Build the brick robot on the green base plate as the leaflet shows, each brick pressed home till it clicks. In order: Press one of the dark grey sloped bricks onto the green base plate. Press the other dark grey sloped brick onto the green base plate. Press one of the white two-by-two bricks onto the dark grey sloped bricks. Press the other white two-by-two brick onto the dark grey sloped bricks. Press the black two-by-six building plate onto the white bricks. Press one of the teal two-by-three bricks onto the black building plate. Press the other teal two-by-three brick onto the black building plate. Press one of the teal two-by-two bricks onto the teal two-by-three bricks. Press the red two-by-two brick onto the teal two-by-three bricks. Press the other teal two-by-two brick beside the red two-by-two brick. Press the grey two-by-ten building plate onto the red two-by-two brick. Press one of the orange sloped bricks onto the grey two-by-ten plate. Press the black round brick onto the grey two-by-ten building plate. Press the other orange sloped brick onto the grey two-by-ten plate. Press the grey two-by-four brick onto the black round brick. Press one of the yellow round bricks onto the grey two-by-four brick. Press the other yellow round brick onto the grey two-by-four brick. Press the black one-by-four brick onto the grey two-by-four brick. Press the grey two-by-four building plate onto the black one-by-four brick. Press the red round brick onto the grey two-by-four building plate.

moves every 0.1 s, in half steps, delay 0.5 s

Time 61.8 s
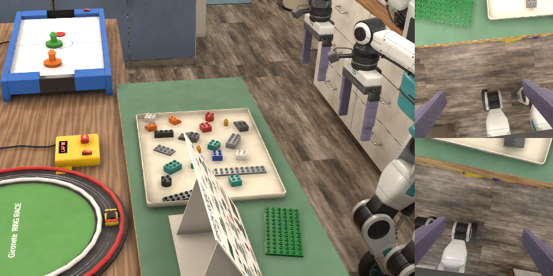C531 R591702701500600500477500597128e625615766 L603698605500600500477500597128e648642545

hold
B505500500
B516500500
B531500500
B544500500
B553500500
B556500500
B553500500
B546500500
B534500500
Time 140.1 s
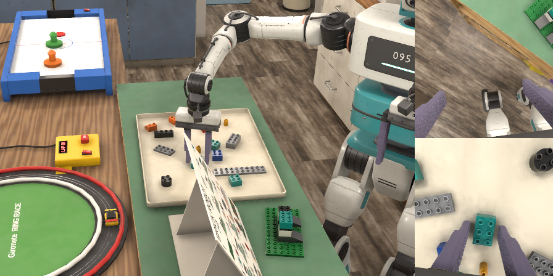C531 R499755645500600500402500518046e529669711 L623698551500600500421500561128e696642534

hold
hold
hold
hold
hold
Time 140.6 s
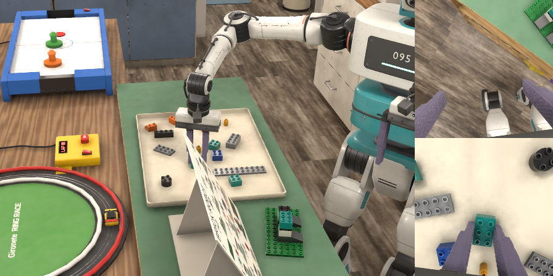C531 R499756645500600500402500518031e529669711 L623698551500600500421500561128e696642534

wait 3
R500474500
R504446495
R523438472500498500500
R544448448
R558464429502496499500
R564476420
R568484418500496500500
R568486418
R568488418499496498500
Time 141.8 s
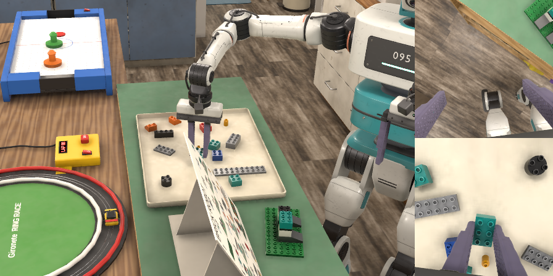C531 R501746642500600499402500518030e529668711 L623698551500600500421500561128e696642534

R568488418e494510422
R568488418499496498500e497504413
R569488417
R569488417500496500500
R568488418
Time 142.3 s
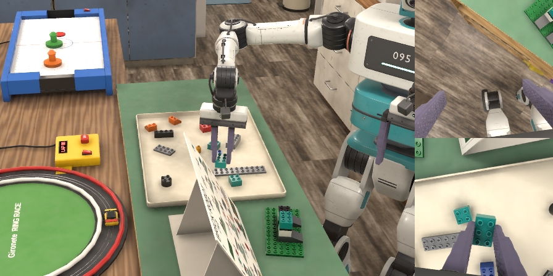C531 R518739621499600500401499515030e525672696 L623698551500600500421500561128e696642534

R566488419498498501500
R564490420497496499500
R560494429
R552502439498498501500e528494433
R539514452498496501500
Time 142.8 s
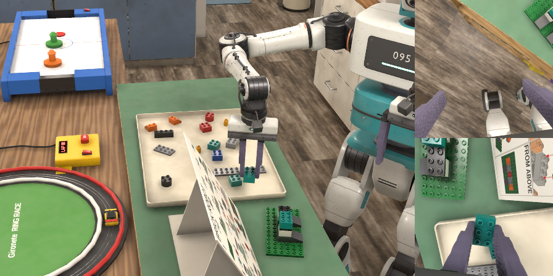C531 R537736598500600500401500511030e525674672 L623698551500600500421500561128e696642534

R526522466
R514528485
R504526495
R500516500
hold
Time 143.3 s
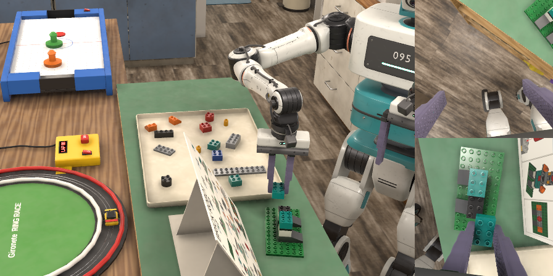C531 R554734578500600500400500509030e532674649 L623698551500600500421500561128e696642534

hold
hold
R499506498
R500512496
R500512496
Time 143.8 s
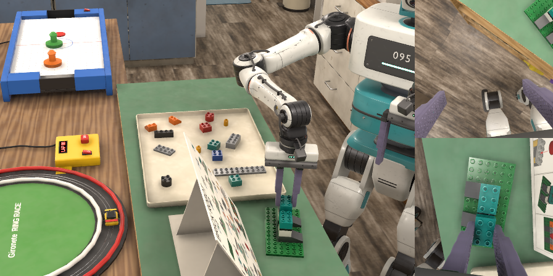C531 R558740573500600500400500508030e535677645 L623698551500600500421500561128e696642534

R499506498
R500504500
R500506500
R500510500
R500516500
R500524500
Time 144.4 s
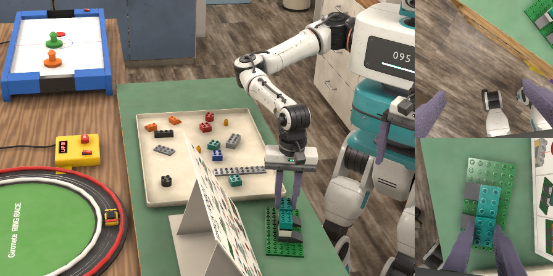C531 R557742573500600500400500508030e535678645 L623698551500600500421500561128e696642534

R500528500
R500526500
hold
hold
R500512500
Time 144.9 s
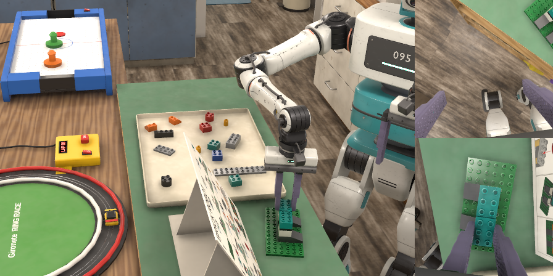C531 R557743573500600499400500508030e535678645 L623698551500600500421500561128e696642534

R500502500500500500511
R500500500
hold
hold
hold
hold
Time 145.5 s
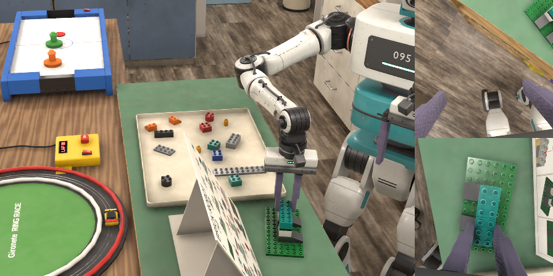C531 R557744572500600500400500508030e536679644 L623698551500600500421500561128e696642534

R501496502
R499474503
R493454509500498500500
R476460535500492500500
R458480567502488499505
R447498583502486499500
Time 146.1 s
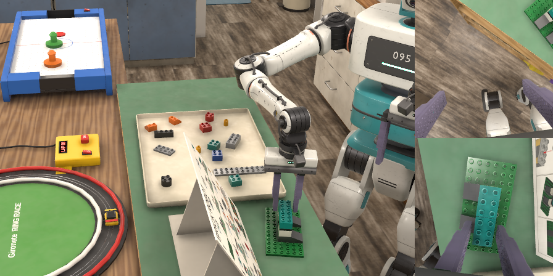C531 R557744572500600500400500508041e535679645 L623698551500600500421500561128e696642534

R444508586500486500500e468496591
R444514586500486500500e473490595
R444516586502486499500
R447518583502486499500
R450518581500486500500
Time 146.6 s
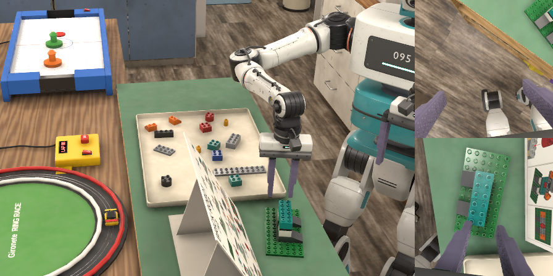C531 R553736580500600500400500502041e531675652 L623698551500600500421500561128e696642534

R454520571500486500500
R459522564503486501500
R468524549503486501500
R476528535500488500500
R486528520500492500500
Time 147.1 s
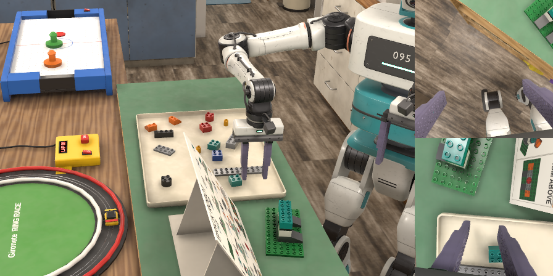C531 R537739604500600500401500489046e524674678 L623698551500600500421500561128e696642534

R495524508500496500500
R498514501
R500504500
hold
hold
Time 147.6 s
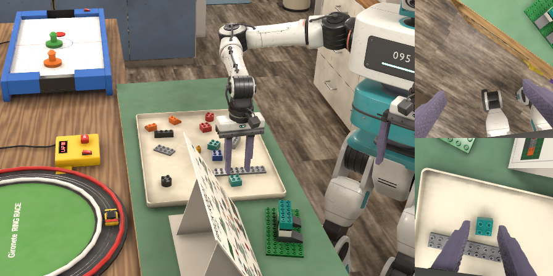C531 R528746619500600499403500476046e525673695 L623698551500600500421500561128e696642534

R500516500
R501530502
R501530502
R502520499
R502512499
R500506500
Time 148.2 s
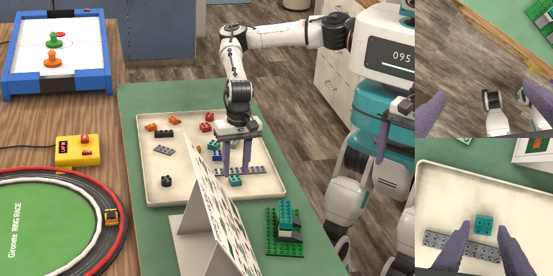C531 R527749621500600500403500474046e525674696 L623698551500600500421500561128e696642534

hold
hold
R500500500500500500460
R500500500500500500460
R500500500500500500460
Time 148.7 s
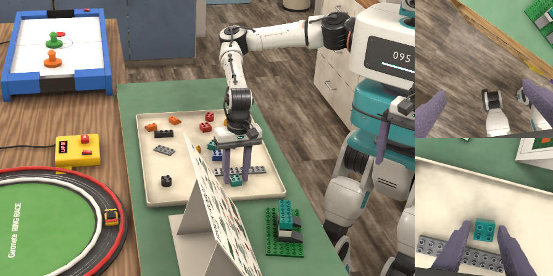C531 R527755621500600500403500474046e526676695 L623698551500600500421500561128e696642534

hold
R500500500500500500460
R500500500500500500490
R500500500500500500490
R500500500500500500490
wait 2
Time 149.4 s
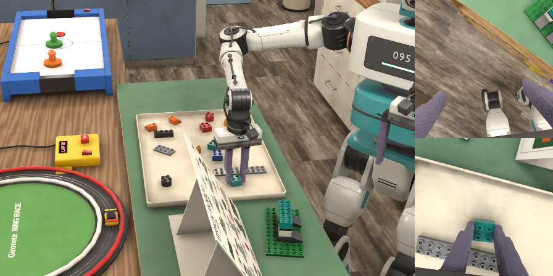C531 R527756621500600500403500474031e526676695 L623698551500600500421500561128e696642534

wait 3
R500474500
R501446495
R513436471502504499500
R528442442502510499500e491490438
R537456420501512502500
R542468410501512502500
R545474406500512500500
R546476405497512499500
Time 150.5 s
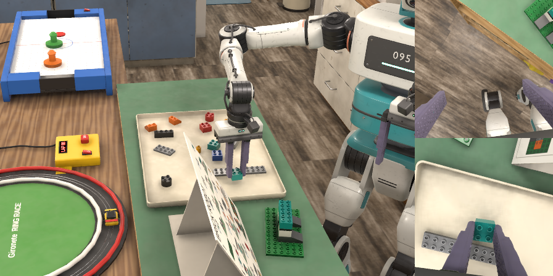C531 R527750620500600499403500474030e526675695 L623698551500600500421500561128e696642534

R546478405498512501500
R545480406500512500500
R545480406498512501500e533488406
R544482409498512501500e537482413
R539486417498512501500
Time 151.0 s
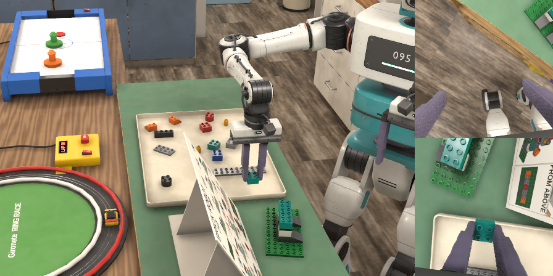C531 R538737597500600500401500485030e525674673 L623698551500600500421500561128e696642534

R535490426497512499500
R527500440497512499500
R522510455498512501500
R513520474498508501500
R504522491498504501500
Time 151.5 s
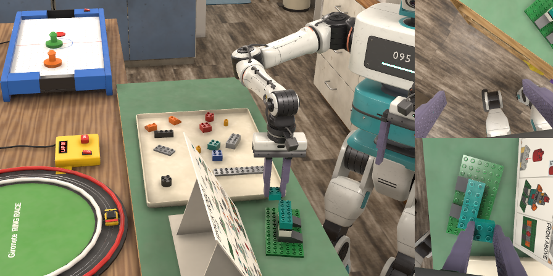C531 R551732571500600501400500497030e533672646 L623698551500600500421500561128e696642534

R499514498
hold
R500502500
hold
hold
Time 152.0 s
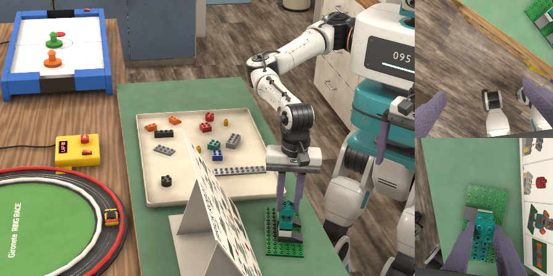C531 R556734559500600500400500507030e543672632 L623698551500600500421500561128e696642534

R500506500
R500512500
R500512500
R500506500500502500500
R500504500
R500506500
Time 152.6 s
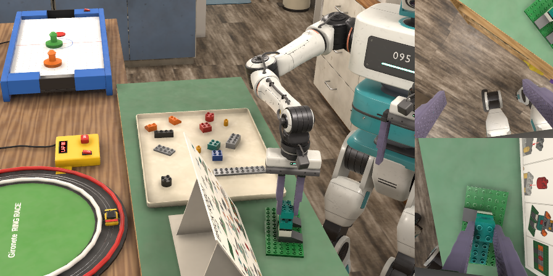C531 R556736558500600500400500507030e543673632 L623698551500600500421500561128e696642534

R500510500
R500512500
R500518500
R500522500
hold
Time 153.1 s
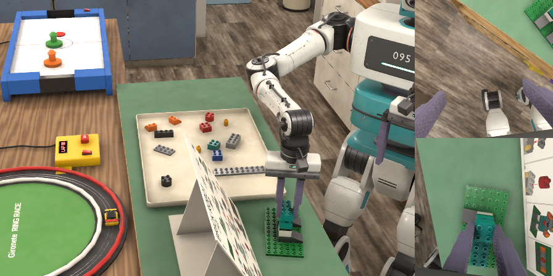C531 R556738559500600500400500508030e543674633 L623698551500600500421500561128e696642534

hold
R500508500
R500502500502500499511
R500500500
hold
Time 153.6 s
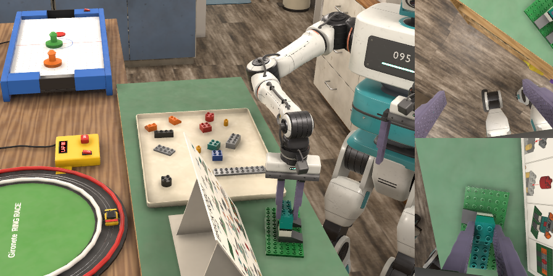C531 R556739559500600500400500508030e543675632 L623698551500600500421500561128e696642534

hold
hold
hold
R500496500
R499474503500498500500
R496454509
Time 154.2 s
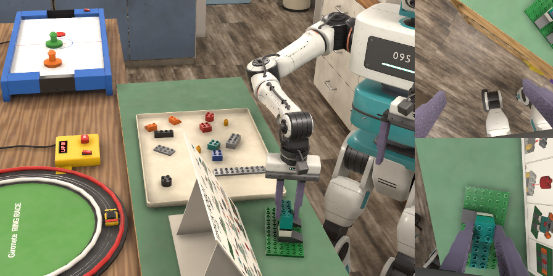C531 R556739558500600500400500508042e543675632 L623698551500600500421500561128e696642534

R485458541500496500500
R472474575500492500505e447488568
R464490593500492500500
R465502598502492499500
R466510599502490499500
R463510599502490499500
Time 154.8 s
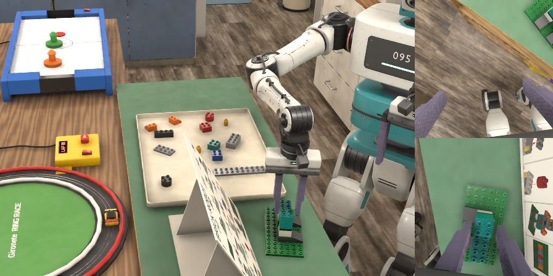C531 R556734559500600500400500507041e542673633 L623698551500600500421500561128e696642534

R463510599502492499500
R466512599502492499500
R465512598502492499500
R465510598502492499500
R465510598502490499500
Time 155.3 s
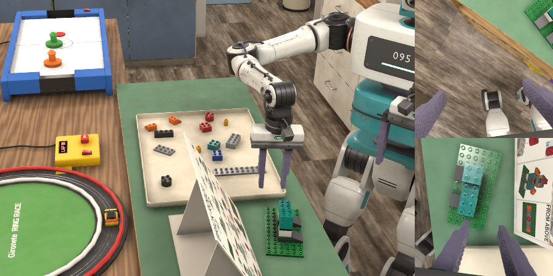C531 R547731583499600499400499499046e529673656 L623698551500600500421500561128e696642534

R463510599502490499500
R464510596502492499500
R465510598503492501500
R465510598503492501500
R465510598500492500500
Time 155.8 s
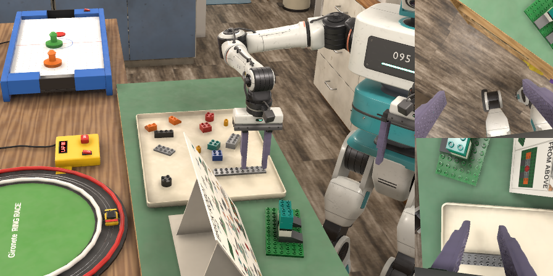C531 R538734610500600499400500491046e524673684 L623698551500600500421500561128e696642534

R464510596500492500500
R465510598502492499500
R465510598502490499500
R462510597500490500500
R462508597500492500500e550470557
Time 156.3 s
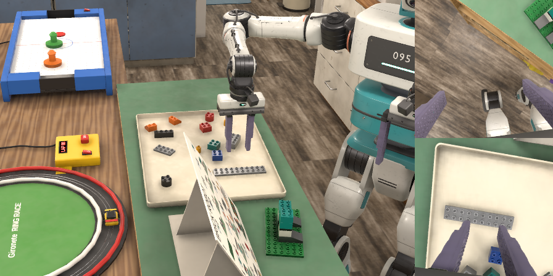C531 R528737637500600500402500483046e529667712 L623698551500600500421500561128e696642534

R464508596501492502500
R465510595501492502500
R467512594502492499500
R469512581500492500500
R473516569500490500500
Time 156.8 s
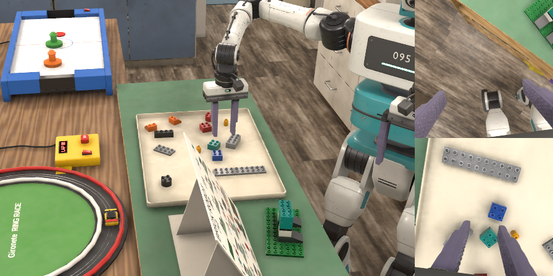C531 R518739664500600500403500474046e542656733 L623698551500600500421500561128e696642534

R480520556501490502500
R485526541501492502500
R491526524501494502500
R496522509
R498514501500498500500
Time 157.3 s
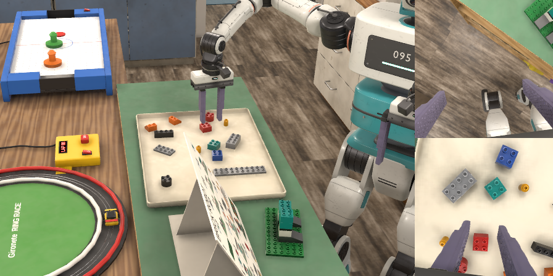C531 R509742689500600499406500467046e554650744 L623698551500600500421500561128e696641534

hold
hold
hold
R500514500
R501528502
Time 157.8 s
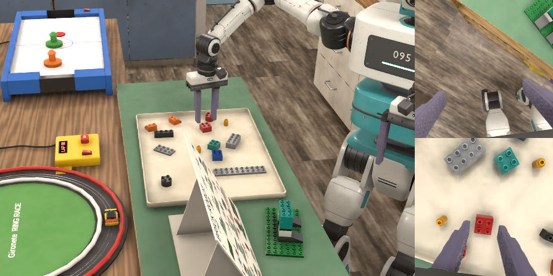C531 R505749699500600500408500460046e556649745 L623698551500600500421500561128e696641534

R501530502
R500520500
R500512500
R499506498
hold
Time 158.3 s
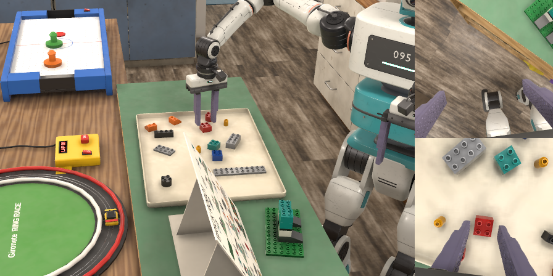C531 R505751699500600499408500460046e555649744 L623698551500600500421500561128e696641534

hold
R500500500502500499460
R500500500502500499460
R500500500500500500460
hold
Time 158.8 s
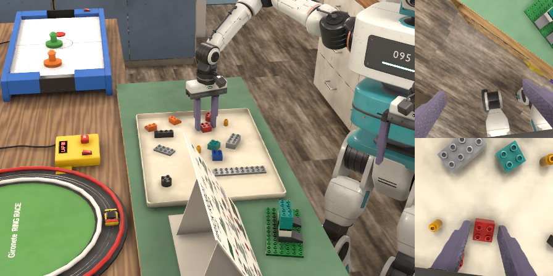C531 R505756699500600500408500460046e553650743 L623698551500600500421500561128e696641534

R502500499500500500466
R500500500
R500500500
hold
hold
hold
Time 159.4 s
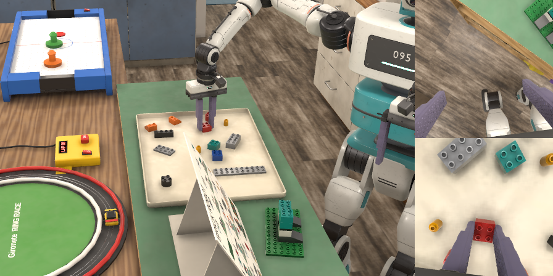C531 R505756699500600500408500460031e553650743 L623698551500600500421500561128e696641534

hold
R500472500
R501446495
R514440469500504500500
R527448435500508500500e496508498
R534462412500510500500e481516488
R538476403499510498500e463524473
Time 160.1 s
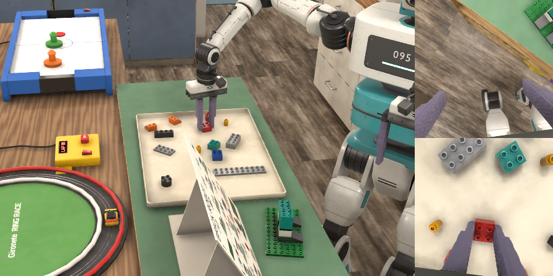C531 R505756699500600500408500460030e553650743 L623698551500600500421500561128e696641534

R540486402499510498500
R540490399500510500500
R540490399500510500500
R539488398499510498500
R540488399499510498500
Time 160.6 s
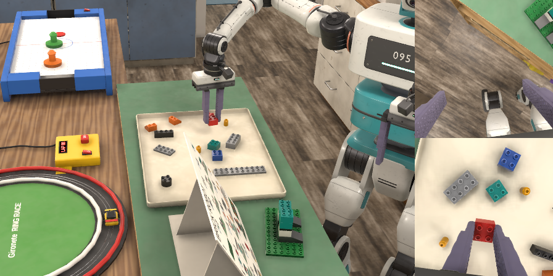C531 R511741684499600500406499466030e553650743 L623698551500600500421500561128e696642534

R540488399500508500500
R540488399500508500500
R540488399499510498500
R540490399497510499500
R539490400498510501500
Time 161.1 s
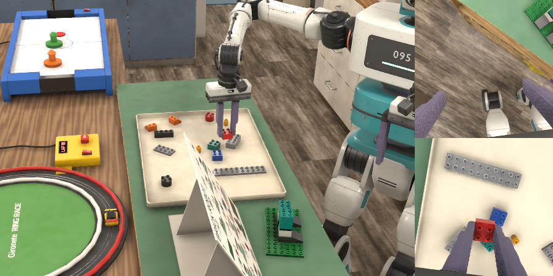C531 R522738656500600500403500475030e540658730 L623698551500600500421500561128e696641534

R539488400500510500500
R539488398500510500500
R540488399498510501500
R540488399498510501500e503502391
R540488399498510501500
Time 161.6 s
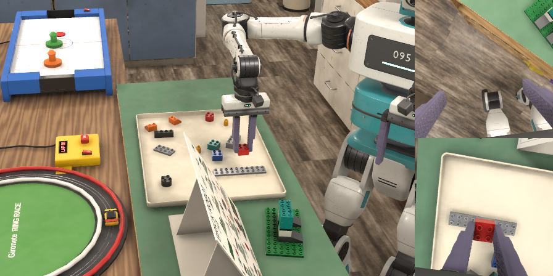C531 R533735628500600500401500483030e527668706 L623698551500600500421500561128e696641534

R540488399497508499500
R540488402497508499500
R536490404498510501500
R534494412498510501500
R530500422498510501500
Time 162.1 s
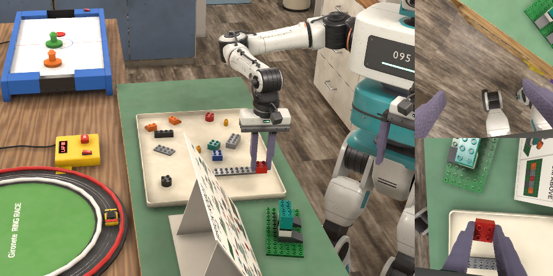C531 R543732603500600501400500492030e524673675 L623698551500600500421500561128e696642534

R523514440497510499500
R515526459497508499500
R507530480
R501526495
R500516500
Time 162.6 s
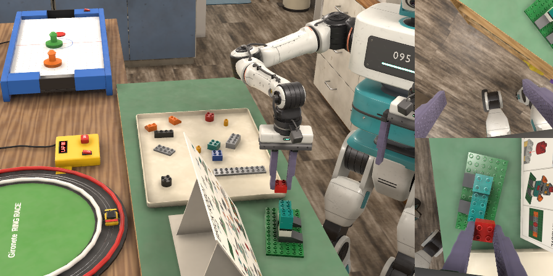C531 R554729575500600501400500502030e532672648 L623698551500600500421500561128e696642534

hold
hold
hold
R500508500500502500500
R501514497
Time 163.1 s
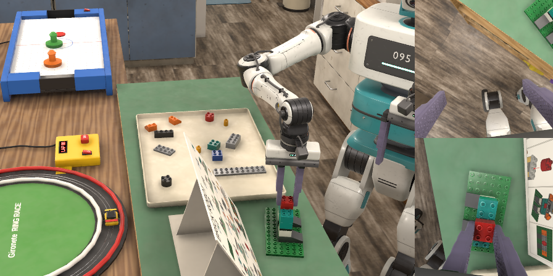C531 R557735567500600500400500507030e538675639 L623698551500600500421500561128e696642534

R501512497
hold
R500504500
R500506500
R500510500
R500514500
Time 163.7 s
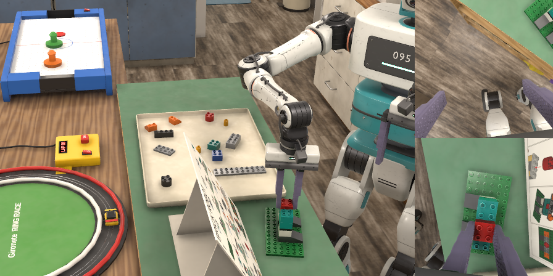C531 R557737567500600500400500508030e538676639 L623698551500600500421500561128e696642534

R500516500
R500520500
R500518500
hold
hold
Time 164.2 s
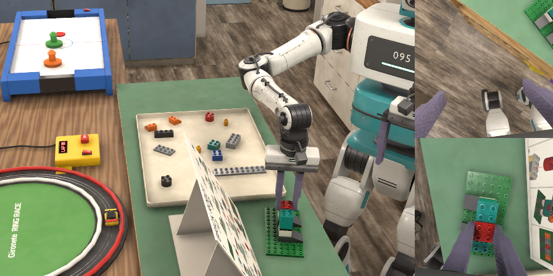C531 R557738567500600499400500508030e538677639 L623698551500600500421500561128e696642534

R500508500
R500502500502500499511
R500500500
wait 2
R500496500e497490502
R499474503500502500500
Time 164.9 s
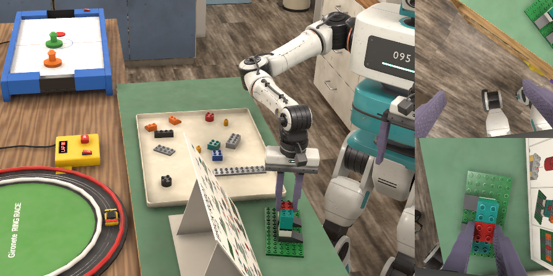C531 R557739567500600500400500508030e538677639 L623698551500600500421500561128e696642534

R494454510
R483460538500504500500
R469476569500506500505
R460492589500508500500
R458504594500508500500
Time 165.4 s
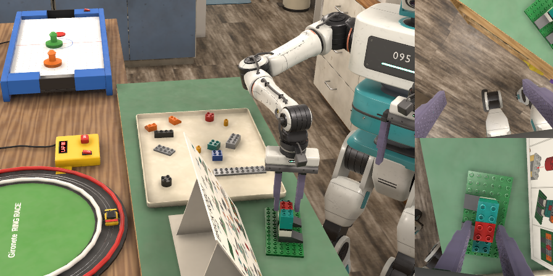C531 R557738567500600500400500508041e538676639 L623698551500600500421500561128e696642534

R460512593502510499500
R460514593502510499500
R458514594502508499500e481494597
R458512594502508499500e487490600
R460514593502508499500e495492598
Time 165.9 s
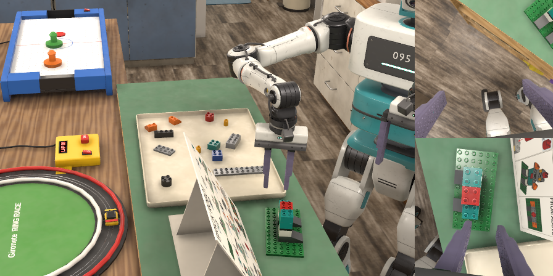C531 R550731582500600499401500513041e531674652 L623698551500600500421500561128e696642534

R460514593502508499500e501486597
R458512594503508501500
R458512594500508500500
R460512593500508500500
R459512592502508499500
